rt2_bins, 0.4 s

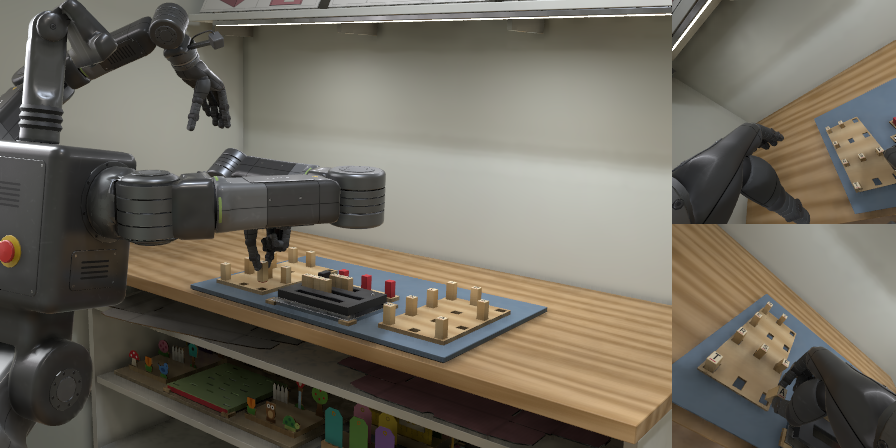R 472 -149 76, 0 0 -100, 98 -20 0, 4, tips 15 32 124, 16 58 125, 7 43 72, -10 40 63, -21 40 57. L 514 17 345, 0 0 -100, -100 0 0, 96, tips 15 12 123, 21 -106 124, 4 -106 125, -13 -107 122, -28 -104 102. Base. Camera -835 -1013 466, 87 46 -19, 47 -88 2

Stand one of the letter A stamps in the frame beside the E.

0 127 73 150 128 128 126 255 128 128 128 129 127 128 128 128 125 128 128 125 129 129 127 128 128 128 128 128 128 0 128 128 128 128 128 128 128 128 128 128 128 128 128 128 128 128 128 128
